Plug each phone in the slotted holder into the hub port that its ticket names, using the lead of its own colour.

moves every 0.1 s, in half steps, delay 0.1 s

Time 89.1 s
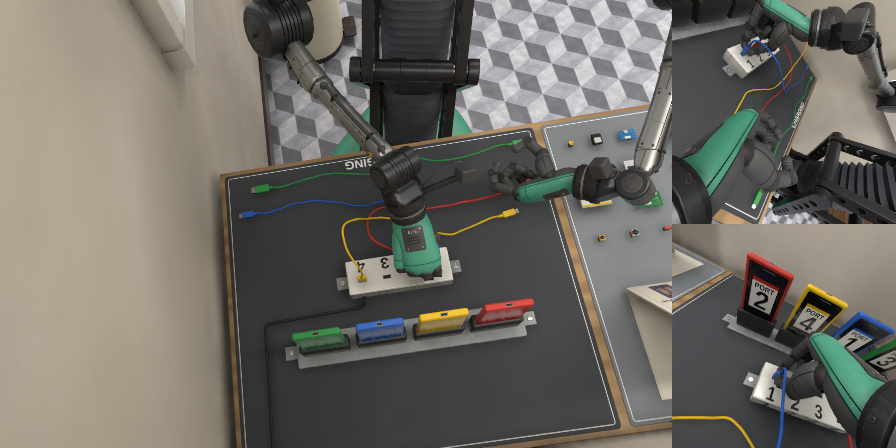C569 R521740314524597500506498400000t515537624i516554626m506545563r489542556l478542551e458688408 L553727361450520585571453553016t517475606i517432608m506457574r490460566l479461559e619675406

R502500500502500502500
R502498498
hold
hold
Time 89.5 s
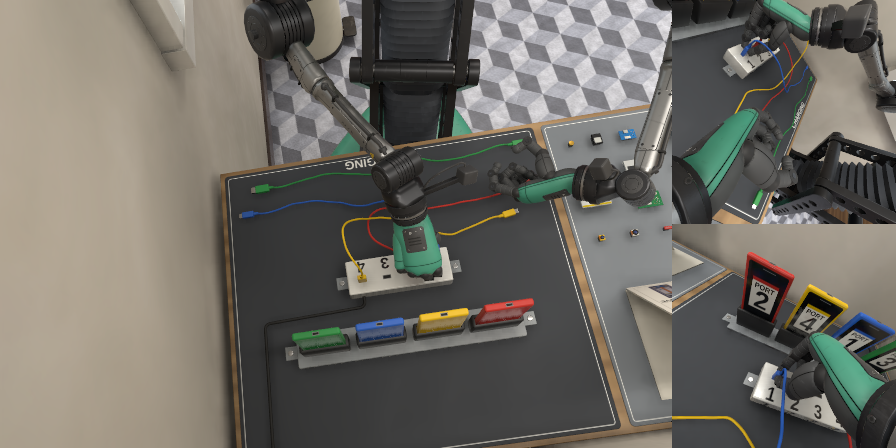C569 R521740314523597501505499400000t515537624i516554626m506545563r489542556l478542551e458688407 L553727361450520585571453553016t517475606i517432608m506457574r490460566l479461559e619675406

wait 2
Rt504528488i506472486r500501500
Rt503520492i504481491m500500502r500500502l500499501
Rt501503498i500498497m500499504r501498507l501498505
Rt501492500i499511499m500497508r500498505l501498507
Rt501490501i499513500m500499509r500498507l501498507
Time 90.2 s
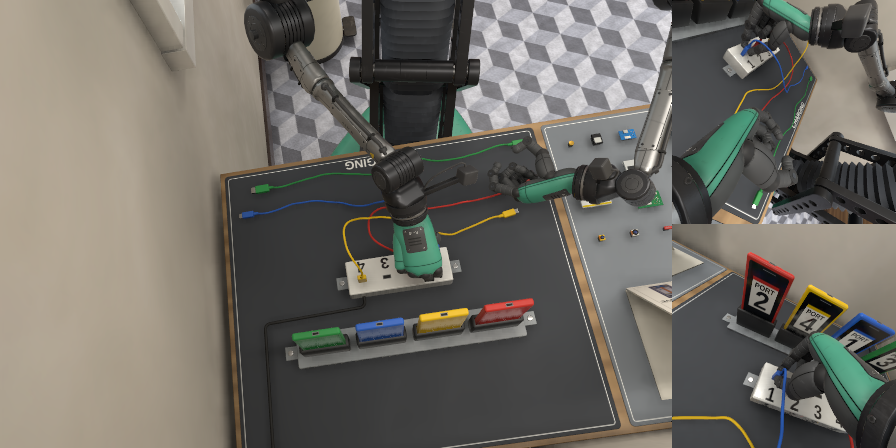C569 R521740314523597501506499400000t514536624i516554625m506545565r490542558l478541552e458688407 L553727361450520585571453553016t517475606i517432608m506457574r490460566l479461559e619675406

R500498500t501490501i499513501r500499505l500499505
Rt500495501i499506501l501499504
Rt500499500i500501500m500500502l501500503
Ri500499500m500500501
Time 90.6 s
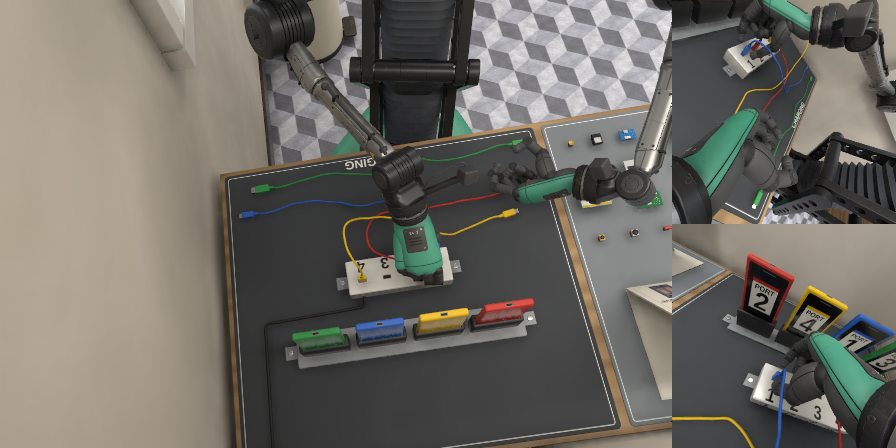C569 R521740314523597501506499400014t515526625i515568625m506544573r490540565l478539559e458688407 L554727361450520585571453553016t517475606i517432608m506457574r490460566l479461559e619675406

hold
R500500500
R500494500
R498486500r500501500
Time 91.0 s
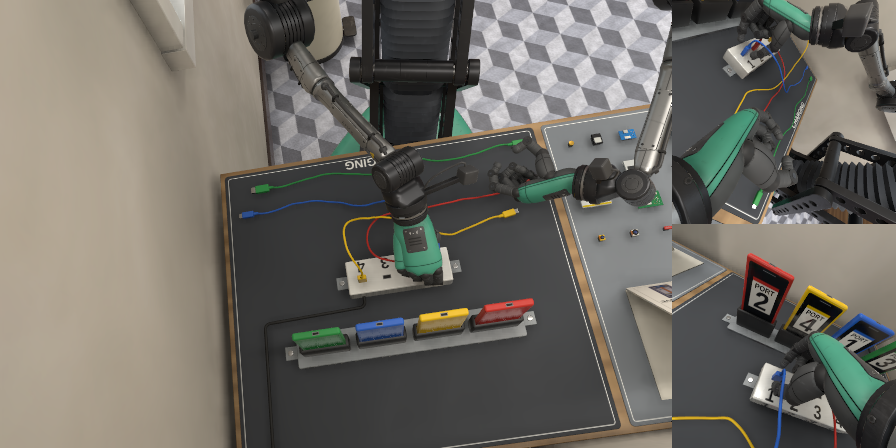C569 R521740314523597501506499400014t515527625i515567625m506543574r490540566l479539561e458688407 L553727361450520585571453553016t517475606i517432608m506457574r490460566l479461559e619675406

R494474501
R490462503l500500499e473492490
R487448509e459488488
R486440517e459490494
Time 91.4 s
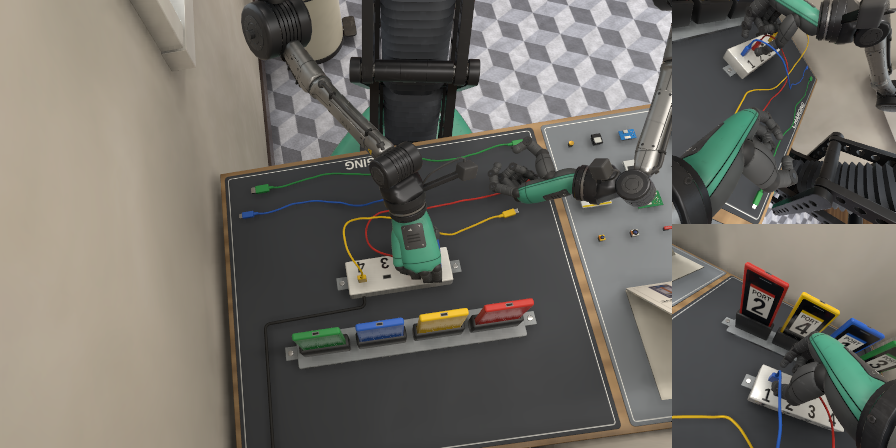C569 R520735314523597501505499400013t515527625i515567625m506543574r490541566l479539561e456687407 L554728361450520585571453553016t517475606i517432608m506457574r490460566l479461559e619675406

R486440523r500499500l500500499
R488448525
R492462521
R495474516
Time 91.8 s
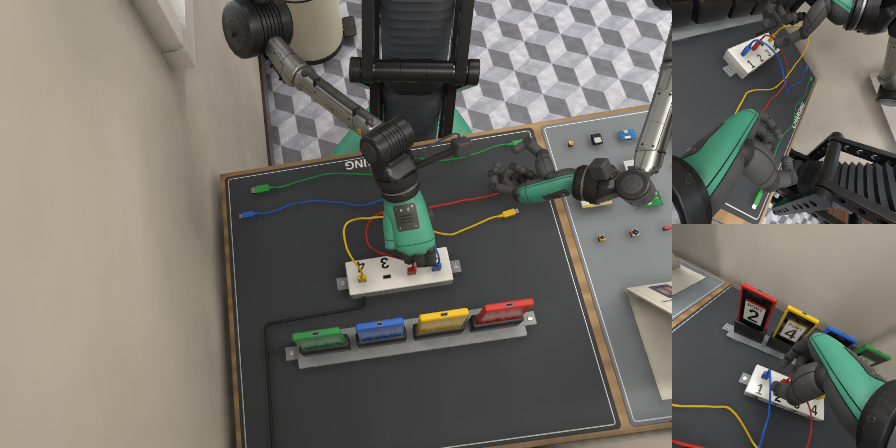C569 R517723318523597500505499400013t515527625i515567625m506543574r490540566l479539560e449686407 L553728361450520585571453553016t517475606i517432608m506457574r490460566l479461559e619675406

R497488508
hold
hold
hold
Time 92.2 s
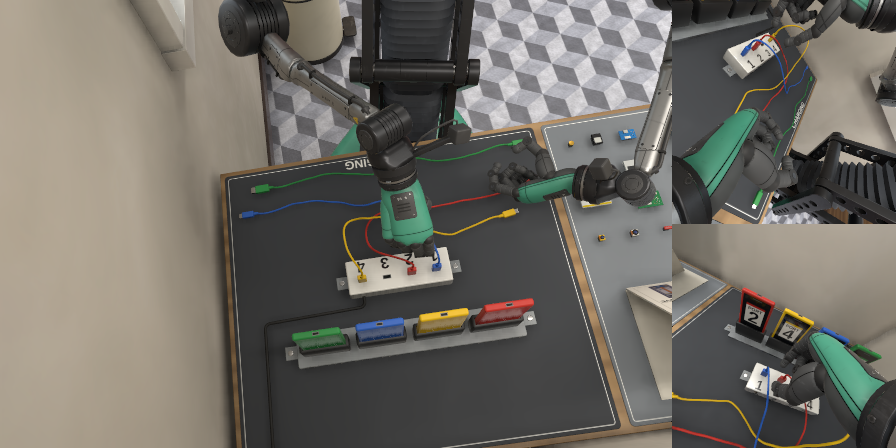C569 R516720320523597500505499400013t515527625i515567625m506543574r490540566l479539560e447686408 L553728361450520585571453553016t517475606i517432608m506457574r490460566l479461559e619675406

hold
Rt500493501i499508501
Rt500480502i499522502
Rt500468500i500530500
Rt500468498i501530497
hold
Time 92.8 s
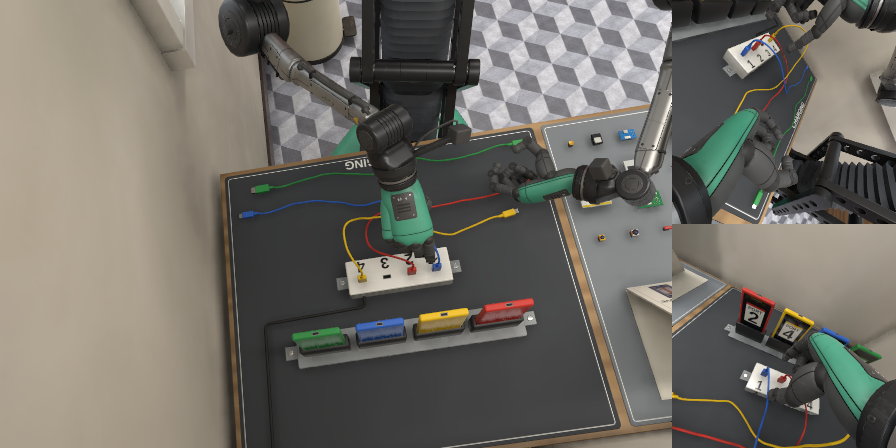C569 R517720320523597500505499400042t515509627i514587628m506544574r490540566l479539560e447686408 L553728361450520585571453553016t517475606i517432608m506457574r490460566l479461559e619675406

hold
hold
hold
Lt500500501i500499501
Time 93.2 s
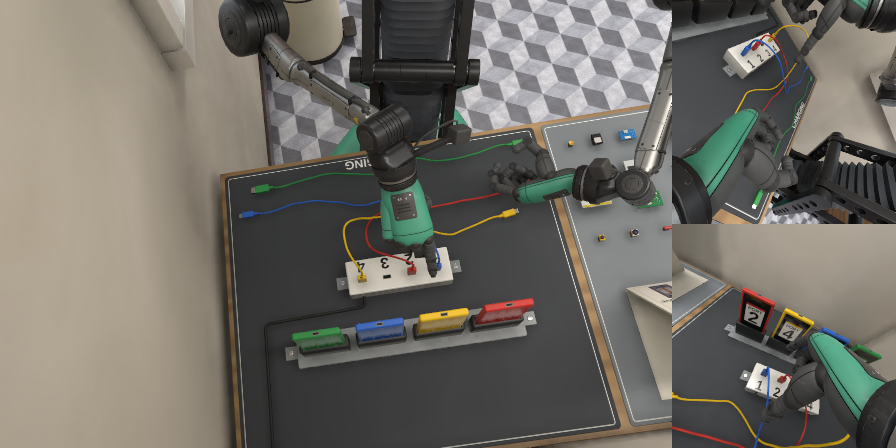C569 R517720320523597500505499400071t515488623i515605624m506544574r490540566l479539560e447686408 L554728361450520585571453553016t517475606i517432608m506457574r490460566l479461559e619675406

Lt500504507i498494509
Lt501516516i497481516
Lt500528516i498469514
Lt500532509i500474507
Lt498521502
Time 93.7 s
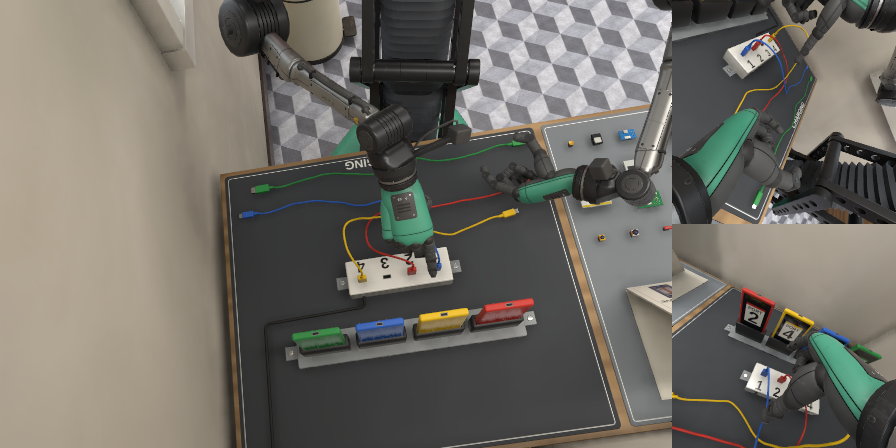C569 R517720320523597500505499400071t515488623i515605624m506544574r490540566l479539560e447686408 L554728361450520585571453553050t518496623i514405625m506457574r490460566l479461559e619675406

Lt498510500i501494499
Lt498504499
hold
hold
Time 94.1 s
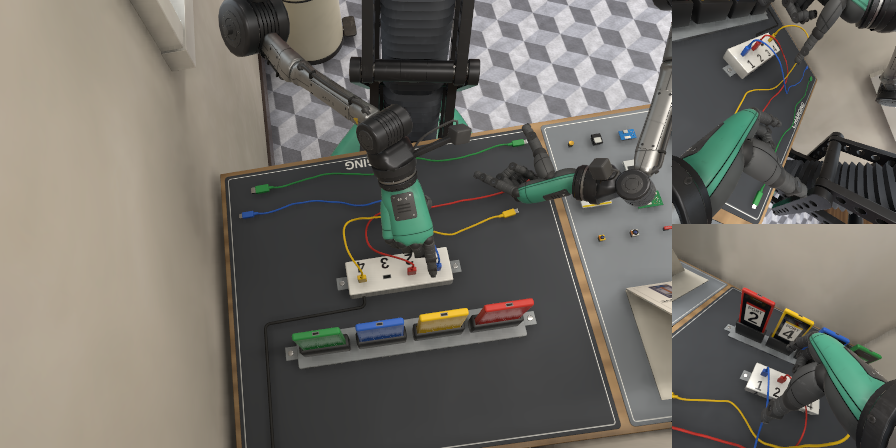C569 R517720320523597500505499400071t515488623i515605624m506544574r490540566l479539560e447686408 L553728361450520585571453553070t516511623i515395624m506457574r490460566l479461559e619675406

R498500500 Li500499500
R494502505500498500500e499504510
R485504509500496498500e500512524
R473508513500494496500e504520540
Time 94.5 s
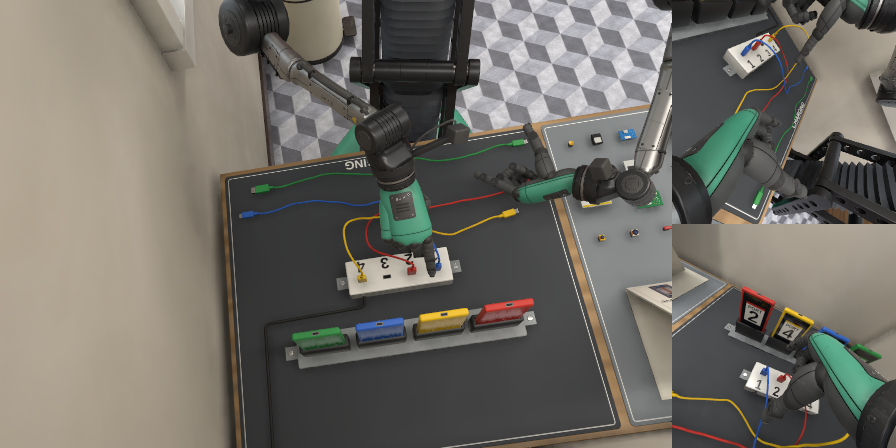C569 R516720321523597501506499400071t515488623i515605624m506544574r490540566l479539560e447686408 L554728361450520585571453553071t515512623i515395624m506457574r490460566l479461559e619675406

R459514518497494494500e503524556
R442520521498494496500e505524572
R420528529496496500500e506524586
R399536535494496505500e507520596
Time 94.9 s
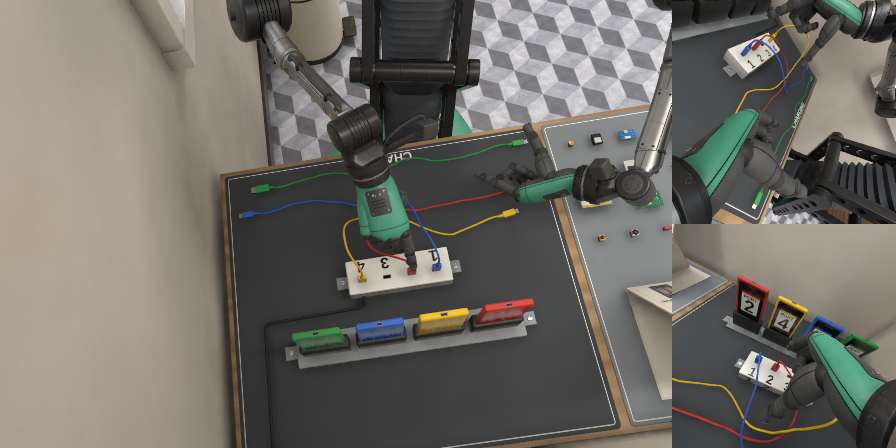C569 R506724324526597500510498401071t515488623i516606624m506544574r490540566l479539560e448691419 L554727361450520585571453553071t515512623i515396624m506457574r490460566l479461559e619675406

R378544545493498511500e504516606
R361548557493500517500e504506610
R348550570494502523500e504498612
R343546581496502526500e506490608
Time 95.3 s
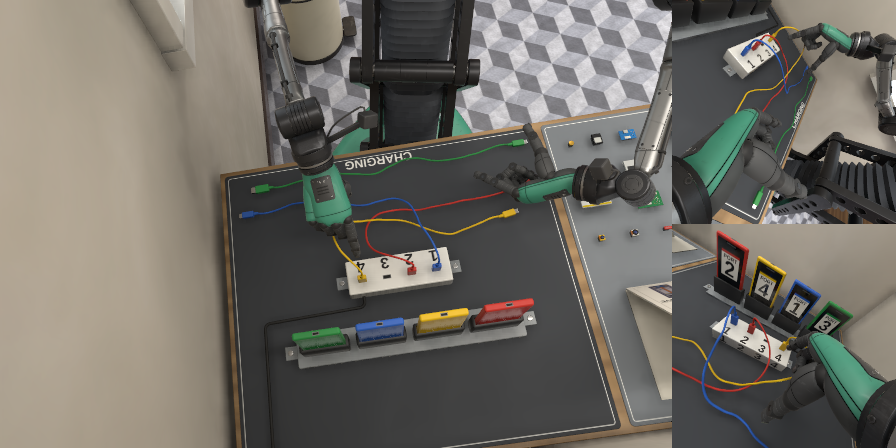C569 R480733335517598496511494401071t515488623i516606624m506544574r490540566l479539560e449694440 L554728361450520585571453553071t515512623i515396624m506457574r490460566l479461559e619675406

R347540588499500532500e505484602
R358532589501500534500e506478590
R373522584501500532500i497497501e505476578
R396514572503498528500e504478562
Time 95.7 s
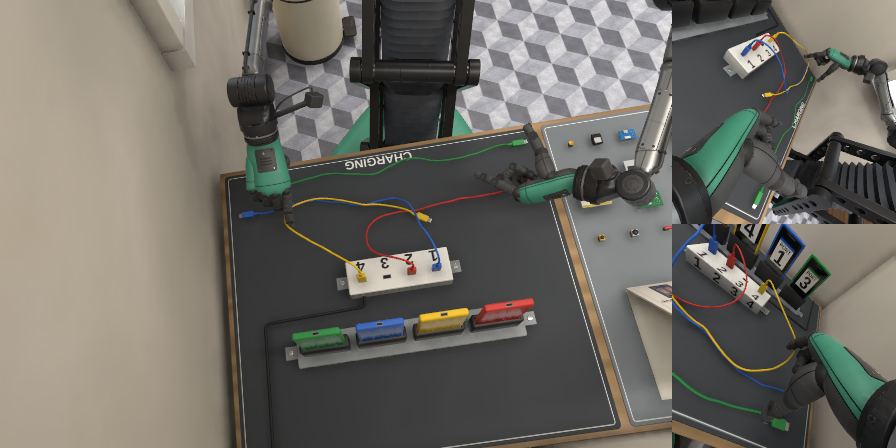C569 R448741354496600496512496401072t515488623i516607623m506544574r490540566l479539560e450691461 L554728361450520585571453553071t515512623i515396624m506457574r490460566l479461559e619675406

R425508555504498522500e504484542
R457502534503498514500e502490524
R483500514
Ri501500500
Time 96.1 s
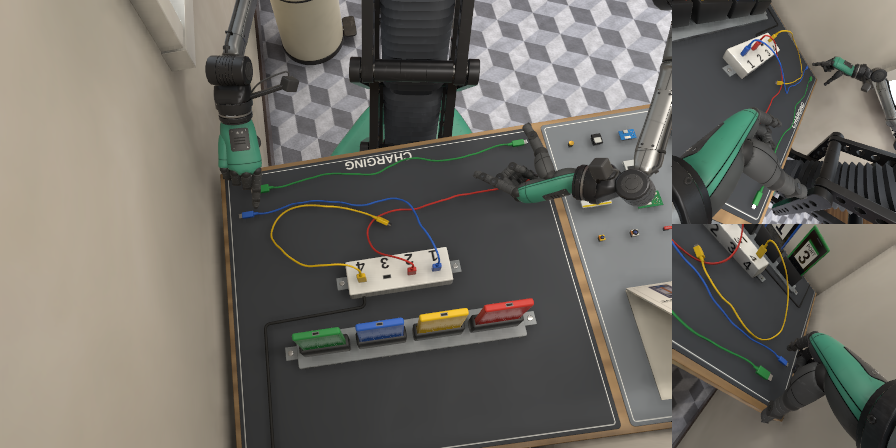C569 R434742364483599497514500401071t515488623i514605624m506544574r490540566l479539560e451687471 L553728361450520585571453553071t515512623i515396624m506457574r490460566l479461559e619675406

hold
hold
Ri500502499
R500500500
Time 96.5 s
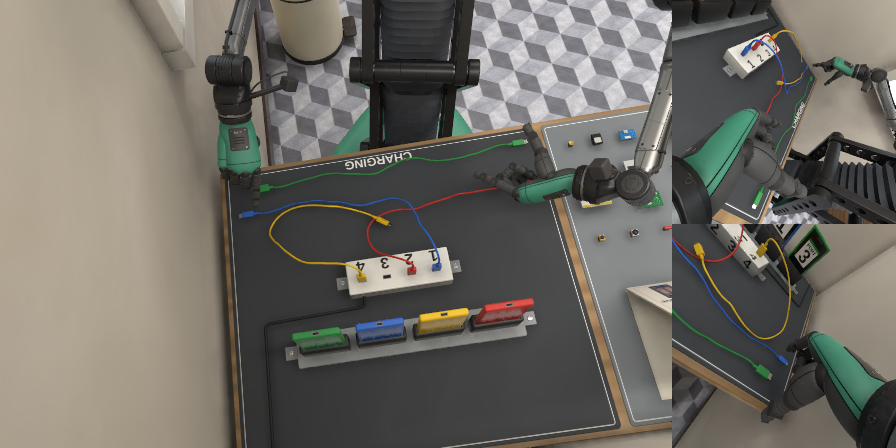C569 R434742364483598498514500401070t515488623i515603625m506544574r490540566l479539560e451687471 L553728361450520585571453553071t515512623i515396624m506457574r490460566l479461559e619675406

Rt500502501i500498501
Rt500507501i500493500
Rt500512501i500489500
Rt500513501i500489496
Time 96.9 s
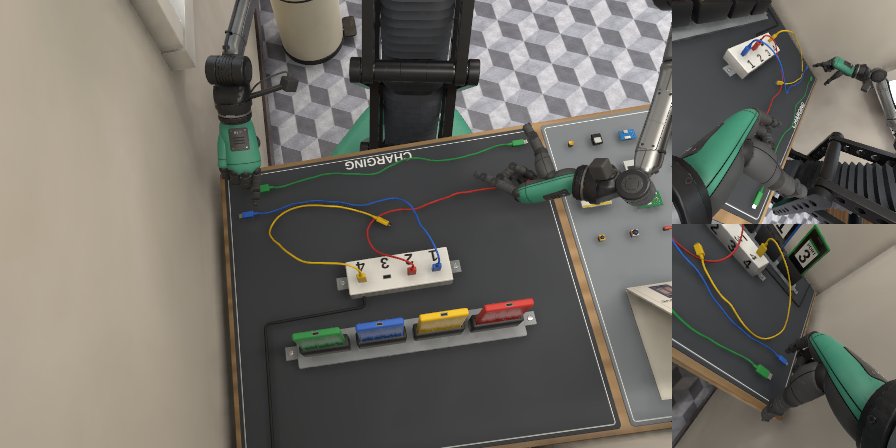C569 R434742364483599498514500401064t515491624i515596626m506544574r490540566l479539560e451687471 L553728361450520585571453553071t515512623i515396624m506457574r490460566l479461559e619675406

Ri500489489
Rt500505499i501488483
Rt500501497i501490486
Rt500505493i501490492
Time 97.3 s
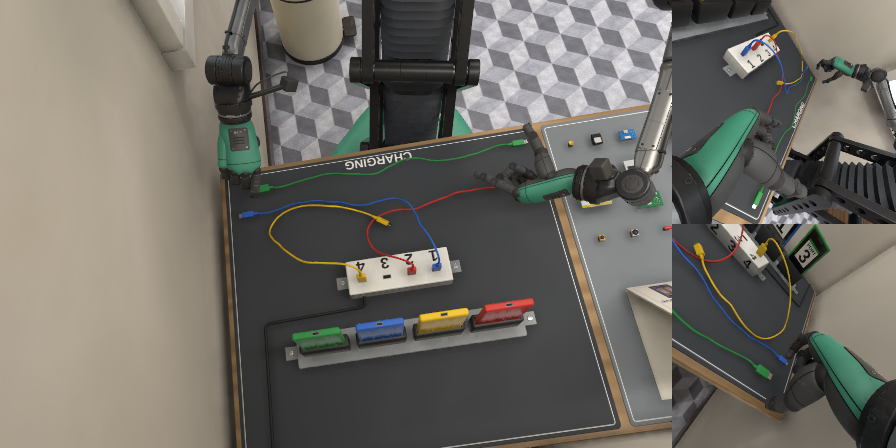C569 R434742364483599498514500401043t515504625i516579612m506544574r490540566l479539560e451687471 L553728361450520585571453553071t515512623i515396624m506457574r490460566l479461559e619675406

Rt501510486i501490498
Rt500511484i500495500
Rt500510487i500495500
Rt500509494i500498500
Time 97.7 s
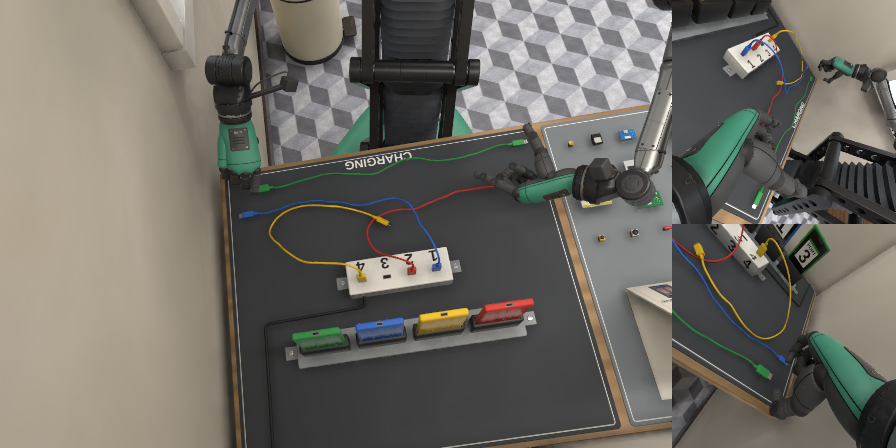C569 R434742364483599498514500401027t516515610i517570608m506544574r490540566l479539560e451687471 L553728361450520585571453553071t515512623i515396624m506457574r490460566l479461559e619675406

Rt501509498
Rt500502499i500497499m500500499
Rt500498500i500499500m499500500
Rt501502500
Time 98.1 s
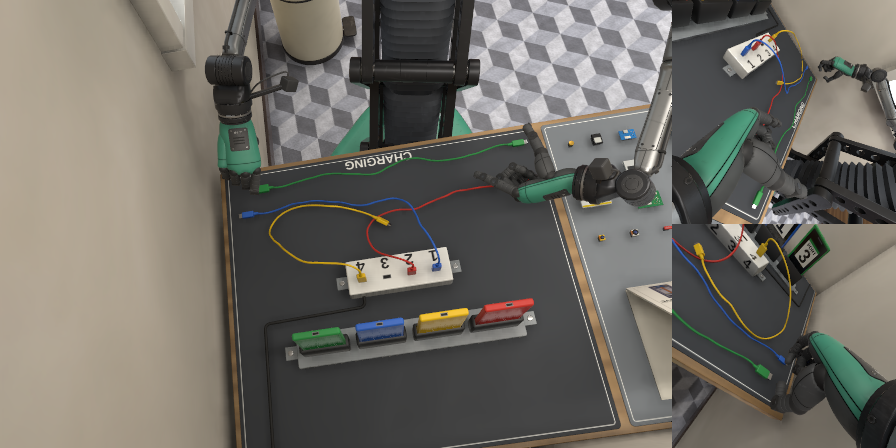C569 R434742364483599498514500401018t516523606i517567607m506544574r490540566l479539560e451687471 L553728361450520585571453553071t515512623i515396624m506457574r490460566l479461559e619675406

hold
Rt501504500i500501500
Rt500503499i501497499m501500499l500500499
Rt500501500i500501500m501500500l501500500
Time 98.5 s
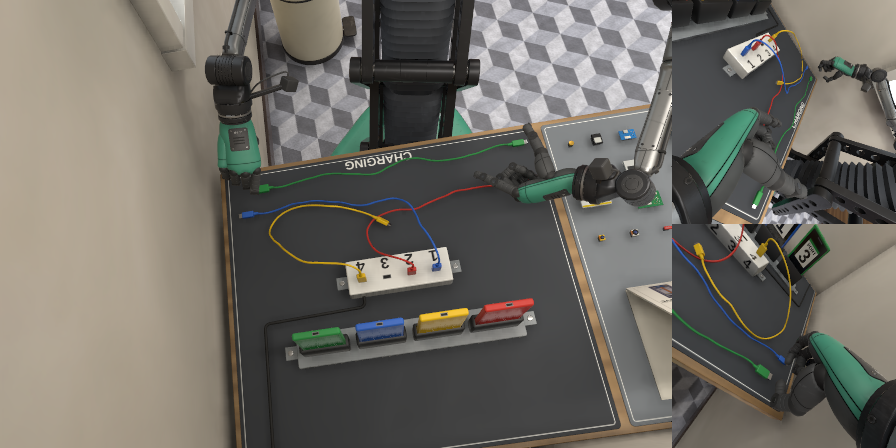C569 R434742364483599498514500401015t517525606i517567608m506543574r490540566l479539560e451687471 L553728361450520585571453553071t515512623i515396624m506457574r490460566l479461559e619675406

Ri500501500l501500500
Rl500500501
hold
hold
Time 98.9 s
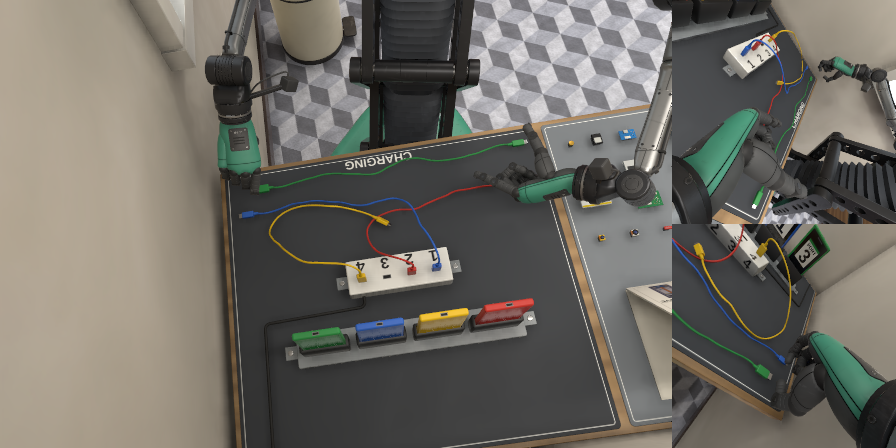C569 R434742364483599498514500401015t517526606i518568607m507543574r490540566l479539560e451687471 L553728361450520585571453553071t515512623i515396624m506457574r490460566l479461559e619675406

hold
hold
hold
hold
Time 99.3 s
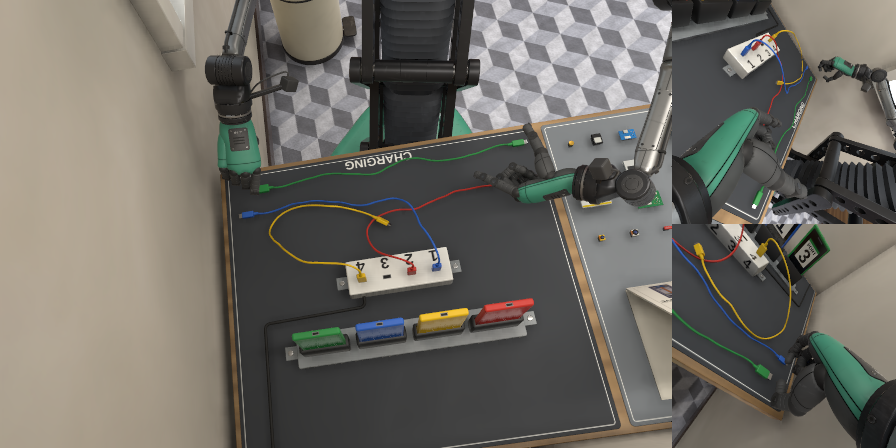C569 R434742364483599498514500401015t517526606i518568607m507543574r490540566l479539560e451687471 L553728361450520585571453553071t515512623i515396624m506457574r490460566l479461559e619675406

hold
hold
hold
hold
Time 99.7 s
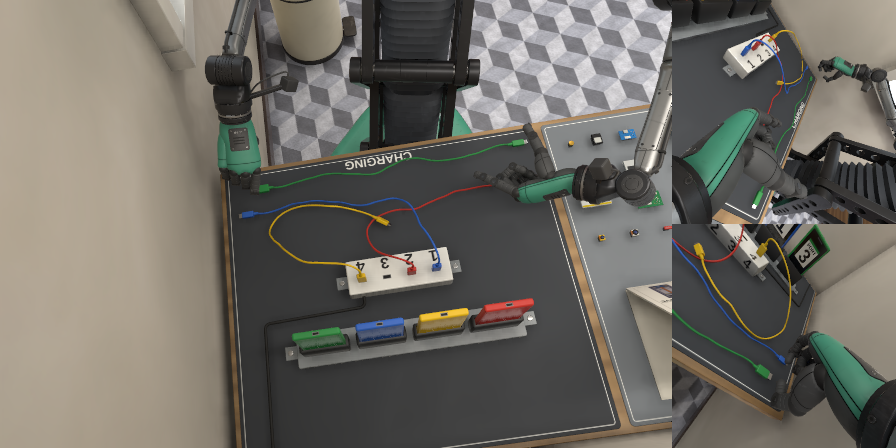C569 R434742364483599498514500401015t517526606i518568607m507543574r490540566l479539560e451687471 L553728361450520585571453553071t515512623i515396624m506457574r490460566l479461559e619675406

hold
hold
hold
hold
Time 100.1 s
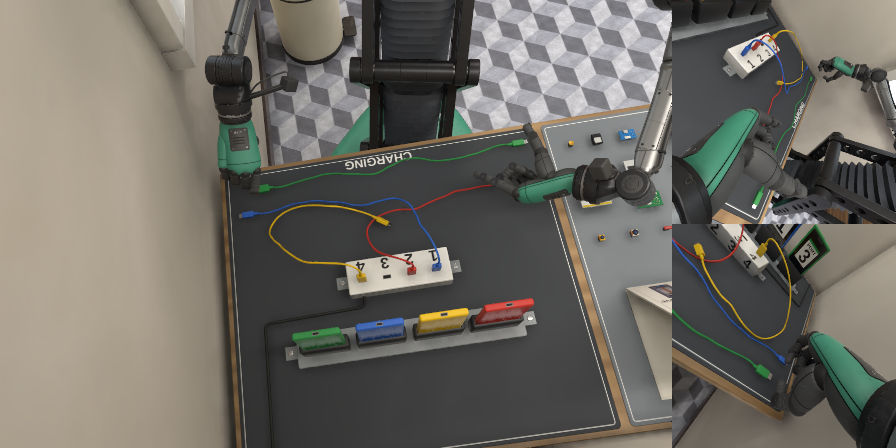C569 R434742364483599498514500401015t517526606i518568607m507543574r490540566l479539560e451687471 L553728361450520585571453553071t515512623i515396624m506457574r490460566l479461559e619675406

hold
hold
hold
hold
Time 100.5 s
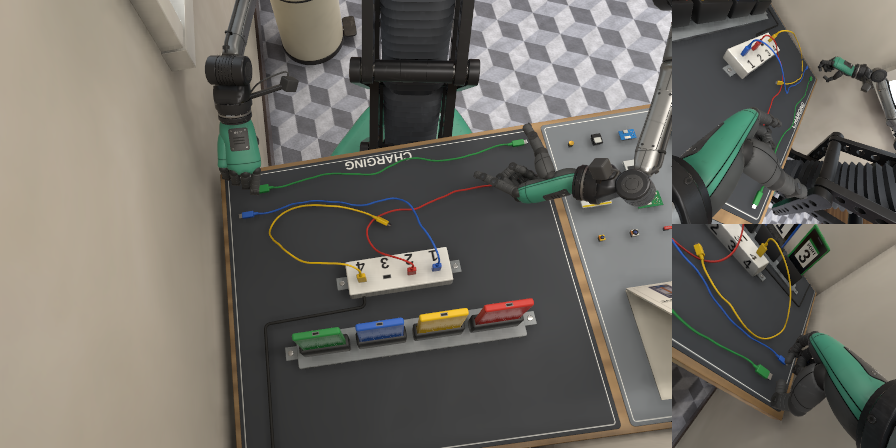C569 R434742364483599498514500401015t517526606i518568607m507543574r490540566l479539560e451687471 L553728361450520585571453553071t515512623i515396624m506457574r490460566l479461559e619675406

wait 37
R500512498
R500526498e484498497
R500542496e473496494
R499552494500498500500e479498490
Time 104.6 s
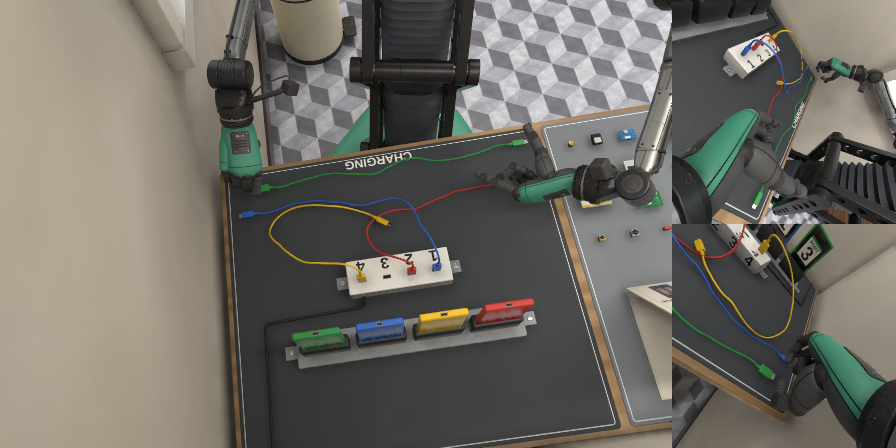C569 R434745364483599498514500401015t517526606i518568607m507543574r490540566l479539560e450687471 L554728361450520585571453553071t515512623i515396624m506457574r490460566l479461559e619675406

R499548494
R500538498
R500526500
R500520500
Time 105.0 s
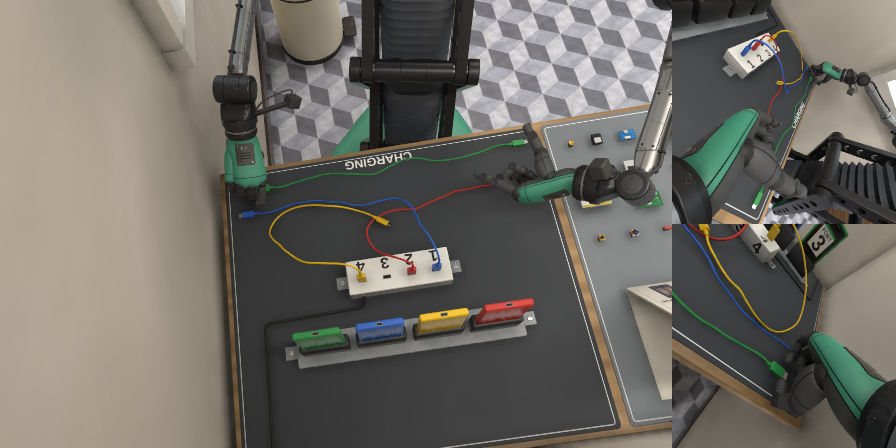C569 R434755363483599498515500401015t517526606i518568607m507543574r490540566l479539560e447687469 L553728361450520585571453553071t515512623i515396624m506457574r490460566l479461559e619675406

R500512500
R500508500
R500504500
hold
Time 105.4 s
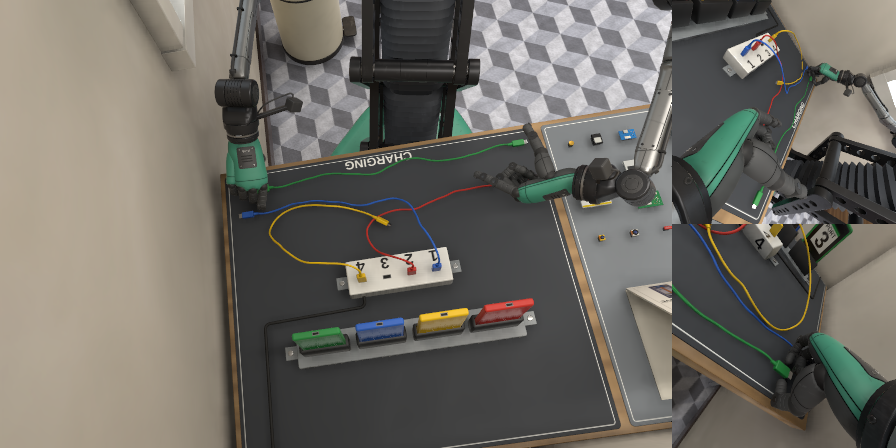C569 R434757363483599497515500401015t517526606i518567607m507543574r490540566l479539560e447687468 L554727361450520585571453553071t515512623i515396624m506457574r490460566l479461559e619675406

Ri499500501
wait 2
Rt500504500i500497501
Rt500505500i500496501
hold
Rt500503500i500496501
Ri500496500
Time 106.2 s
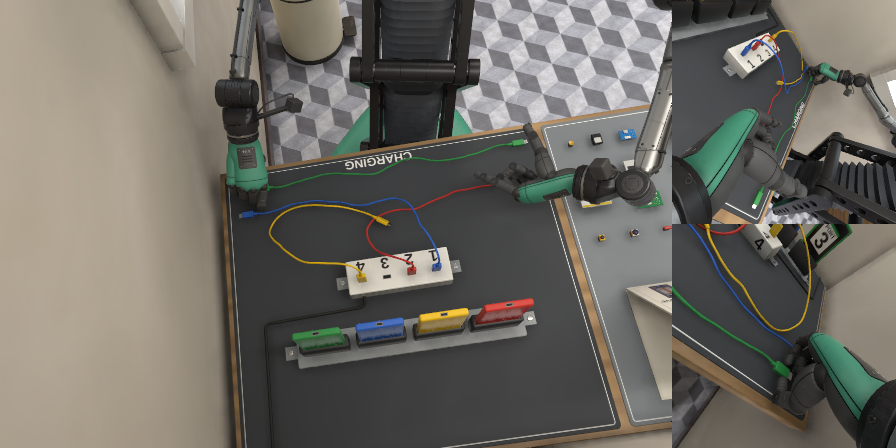C569 R434757363483599497515499401009t517530606i518564607m507543574r490540566l479539560e447687468 L554728361450520585571453553071t515512623i515396624m506457574r490460566l479461559e619675406

Rt500502500i500495500
Rt500502500i500495500
Rt501500500i500500501
Rt501502498i501498499m500500499r500501499l500500499
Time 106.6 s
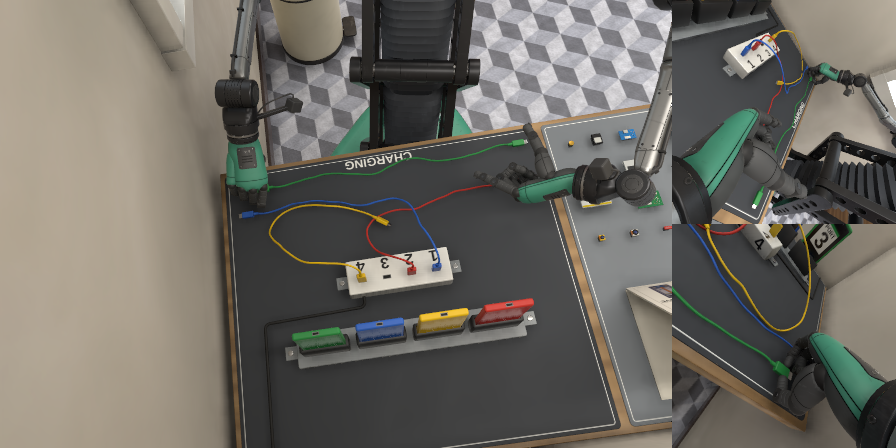C569 R434757363483599497515499401005t517532607i518560607m507543574r490540566l479539560e447687468 L554728361450520585571453553071t515512623i515396624m506457574r490460566l479461559e619675406

Rt501506497i501495497m500500497r500500497l501500497
Rt501508496i502492496 Lt500490502i500504501
R500500502m500500497r500500497l501501497 L494496497496500498500t500484502i500509501
R500496502t500508497i501491497m500500497r500500497l501500497 L487492493490500499500t500483501i500512501
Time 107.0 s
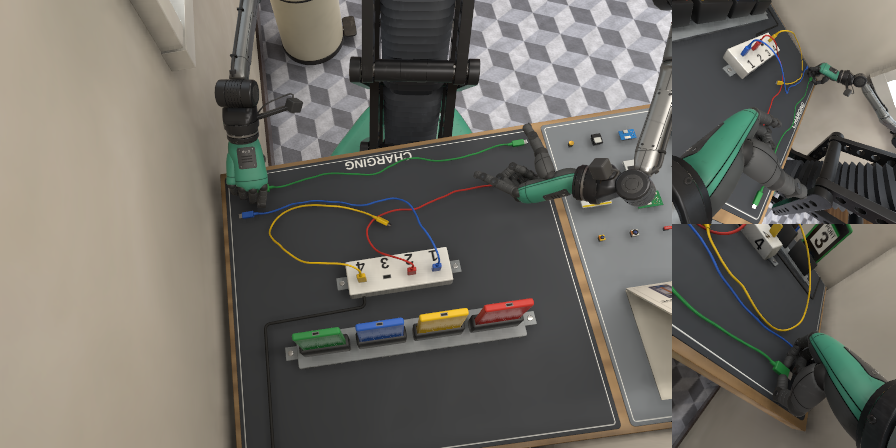C569 R434757363483599497515500401004t518533606i518560607m507543572r490540564l479539558e447687468 L553728361450520585571453553071t515512623i515396624m506457574r490460566l479461559e619675406

R502484502m500500497r500500497 L481488490484500497500t500488500
R506472497502498498500t500507497i500493497m500500497r500500497l500500498 L473484486478500496500t500489500i500509500
R517462492505494491500t501504498i501496498m500500497r500500497l500500498 L464478481469500495500t500487500i500510500
R531460487508492483500t501503498m500500497l500500498 L458474476463500493500t500485500i500510500
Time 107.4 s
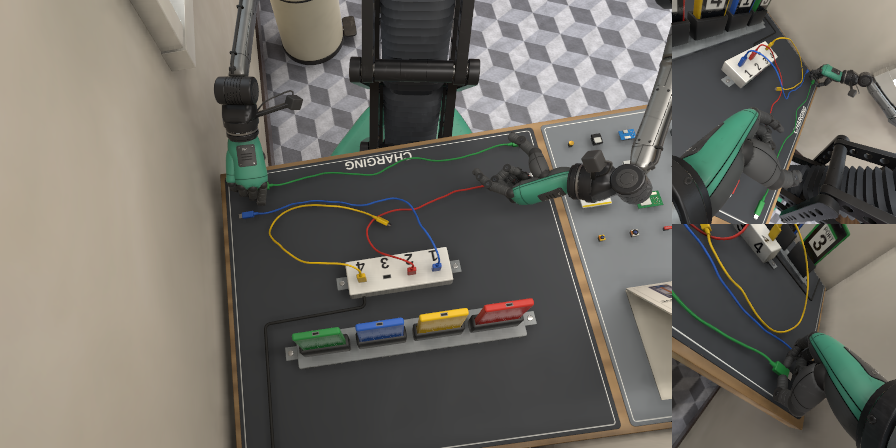C569 R435754363484599498515500401004t517533606i518560608m507544568r490540560l479539555e447687468 L550726359451529582570458557044t515492624i515410626m506457574r490460566l479461559e620674406

R544460480512488475500m500500497r500501498l500501498 L453472474461498494500i500509500
R552462475515486470500m500501498 L451472474461498494500t500491500i500511500
R558464473517484468500t500504498i501495497m500501498 L452472476459500494500t500493500i500512500
R560466472517484466500t500505498i501494497r499501499l500501499 L452472476459500494500t500498500i500507500
